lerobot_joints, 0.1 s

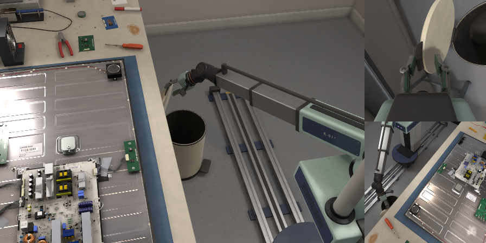R joints -28 72 209 184 38 -40 33, 840 514 604, 32 61 -72, -34 -64 -69, 44. Torso joints 548. Camera -496 793 1976, 63 -16 -76, -20 -98 4
{"j1.pos": -27.6, "j2.pos": 71.6, "j3.pos": 208.8, "j4.pos": 184.1, "j5.pos": 37.7, "j6.pos": -40.0, "j7.pos": 32.7, "grip.pos": 46, "t1.pos": 547.9}

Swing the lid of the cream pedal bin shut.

{"j1.pos": -23.7, "j2.pos": 67.5, "j3.pos": 183.1, "j4.pos": 158.7, "j5.pos": 52.5, "j6.pos": -37.4, "j7.pos": 16.9, "grip.pos": 46, "t1.pos": 547.9}
